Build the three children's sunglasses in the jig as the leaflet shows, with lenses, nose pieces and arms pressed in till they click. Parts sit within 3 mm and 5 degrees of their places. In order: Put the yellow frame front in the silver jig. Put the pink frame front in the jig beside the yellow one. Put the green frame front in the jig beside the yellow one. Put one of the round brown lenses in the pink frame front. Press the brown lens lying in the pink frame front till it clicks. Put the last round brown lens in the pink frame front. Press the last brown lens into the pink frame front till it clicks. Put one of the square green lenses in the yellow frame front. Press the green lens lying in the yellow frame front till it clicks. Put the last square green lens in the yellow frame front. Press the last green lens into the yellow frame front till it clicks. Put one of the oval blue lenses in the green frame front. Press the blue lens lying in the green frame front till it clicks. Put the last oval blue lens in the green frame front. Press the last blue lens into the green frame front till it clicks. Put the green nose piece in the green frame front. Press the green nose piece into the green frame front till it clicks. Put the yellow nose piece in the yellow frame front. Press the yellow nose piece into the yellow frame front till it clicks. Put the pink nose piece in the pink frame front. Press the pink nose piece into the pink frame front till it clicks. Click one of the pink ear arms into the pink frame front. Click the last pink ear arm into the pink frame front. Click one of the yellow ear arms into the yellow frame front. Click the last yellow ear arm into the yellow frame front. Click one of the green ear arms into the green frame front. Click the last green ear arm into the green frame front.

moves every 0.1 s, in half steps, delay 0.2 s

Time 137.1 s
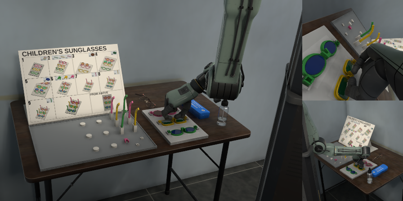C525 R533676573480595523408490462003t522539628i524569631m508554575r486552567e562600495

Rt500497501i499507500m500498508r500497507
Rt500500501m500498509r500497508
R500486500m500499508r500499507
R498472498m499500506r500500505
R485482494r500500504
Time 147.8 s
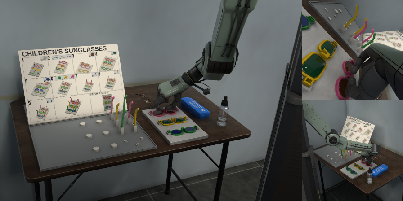C525 R525676593476595519408484464002t522540629i525568631m508554576r487551568e561589520

Rt500492501i499509499m500499504r500499503
Rt500495499m500499508r500498507
Rt500499499i499505499m500498509r500497508
R500488500t500502499i499501500m500500507r500498508
R500472500t500502500m500500505
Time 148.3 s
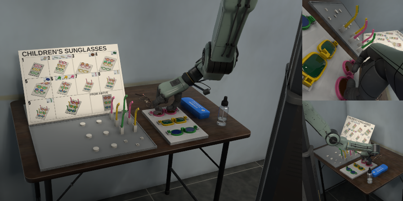C525 R525676593476595519408484464012t522533629i525576631m508553580r487550571e561589520

R487478494m500501504r500500503
R471498488
R473506488r500500501
Ri500499500
R498506500
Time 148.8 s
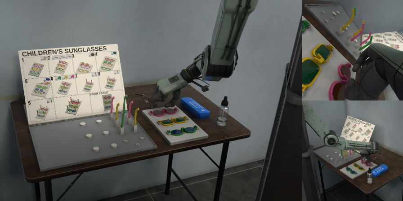C525 R522672592476595519408484464010t522536629i524577630m508552589r487548579e560591516

R500516502
R498520502
R498522500
R496522499
Rt500497504
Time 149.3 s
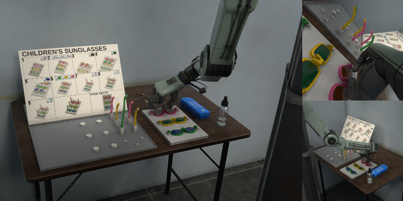C525 R520674592476595520408484464008t523538626i524576630m508553589r487548579e560590517

Rt500496505
Rt499495506
R494516497t499495507
R496502499t499494507
R500482502498500500500
R501460504t499494505
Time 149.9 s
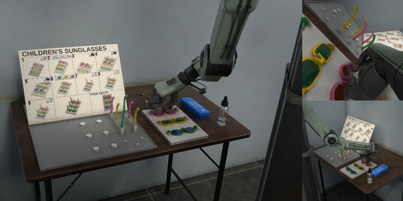C525 R521675592477595520408485464007t522539626i524576630m508553589r487548579e559591517

R502440502t500498501
R502444498t500502498
R500456498t501503497
R500474500
R500490502
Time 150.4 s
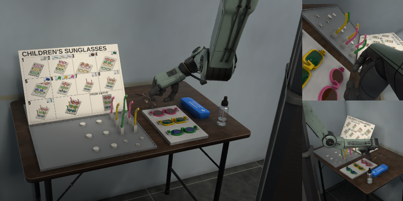C525 R521664592477595520408485464012t522533631i524576630m508553589r487548579e559593513

R500496500t500501499
R500498500
hold
hold
Ri500501501
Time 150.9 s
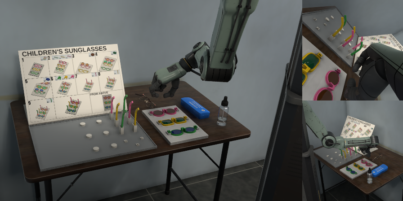C525 R521660592477595519408485464009t522536629i524576630m508553589r487548579e560593513

Rt500495507i498507509
Rt500481517i496524518
Rt501463520i496539517
Rt501459511i499535508
Rt498470502i500523499
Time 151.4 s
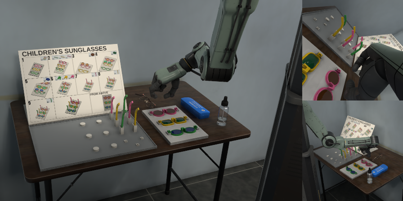C525 R521660592477595519408485464020t522530637i521586641m508553589r487548579e560593513

Rt496486498
Rt497495499
hold
hold
hold
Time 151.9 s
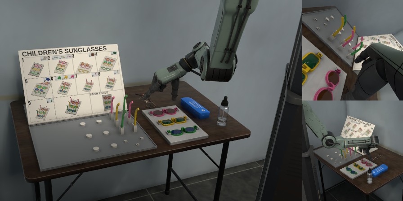C525 R521660592477595519408485464082t520487648i519625648m508553589r487548579e560593513

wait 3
R498478500t500502501i500492502
R494456497500502500500t500506501i500489501
R475444478500504498500t500509501i500487501
R449442457500506498500t500511501i500489500
R426456437501508496500t500509500i500490500
R410476423499510496500t500506499i500489500
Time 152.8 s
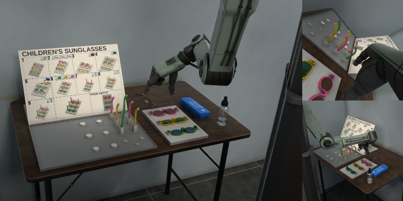C525 R517650589478596520407486466070t520493649i520612650m508553589r487548579e559595509

R406490420498510498500t500504498i500489500
R411498425500510498500t500507500i500489500
R430506440500508498500t500509500i500489500
R451512457500506500500t500511500i500489500
R475514478t500511500i501489500
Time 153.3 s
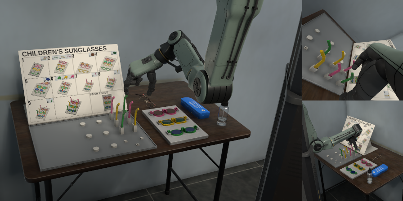C525 R494646570484596522404490475049t520506649i520594650m508553589r487548580e553601489

R491510493t500511500i501489500
R498506500t500511500i501489500
Rt499511500i500495500
Rt499511500i500495500
Rt500511500
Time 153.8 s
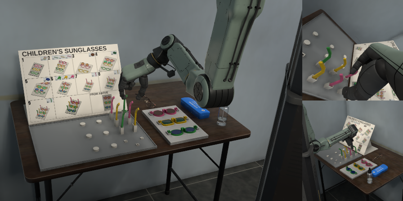C525 R489648566485596522403490477021t520524649i521577650m508553589r487548580e553602484

Rt500511500
Rt501503499i501495499
Rt500500499i500499500
R501514496500494500500t500502500i500501500
R503534494502488500500t500504499i500498499
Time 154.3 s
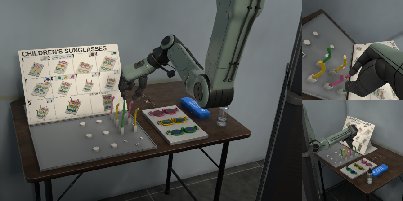C525 R489648566484596522403490477008t520536648i521572650m508553589r487548580e553602484

R503544496t501510498i502491497m500500497r500501497
R502542500t500500501i500501500m499500500r500500501
R502530500t500500501i500502500r500500501
R500518500t500504499i500498500m500500499r500500499
R500508498t500499500i499503501m500500501r500500501
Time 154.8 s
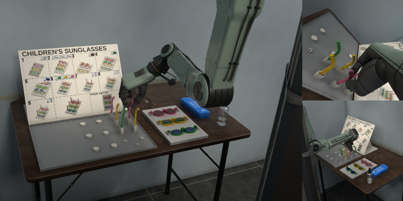C525 R489658565483596522405490472004t520539649i522571649m508553589r487548580e553602485

R500502498500498500500r500500501
R500500500
hold
Rt500501500
Rt500504500i500497500
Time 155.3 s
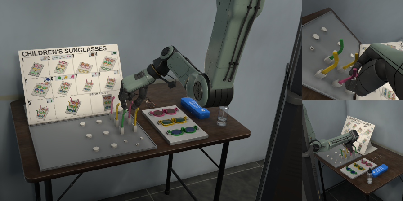C525 R489659565483596522405490471005t520539648i521573650m508553590r487548580e553602485

Rt500505500
Ri501496500
Rt500504500i501496500
Rt500503500
Rt500504500i500496500
Rt500504500i500496500
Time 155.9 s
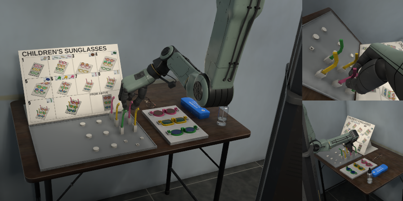C525 R489659565483596522405490471000t520544648i522569650m508553590r487548580e553602485

Rt500501499i500498499
Rt501513495i502487495m500500497r500500497
Rt503524490i505477489m500499496r500500496
Rt504530487i506472486
Rt504528487m500500496r500500496
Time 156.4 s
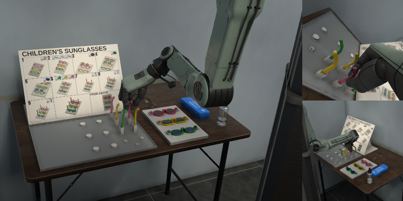C525 R489659565483596522405490471000t520546648i522566650m508553589r487548580e553602485

R500494500m501500496
R500486500r500500497
R500488500m500500496r500501497
hold
Rm500500496r500501497
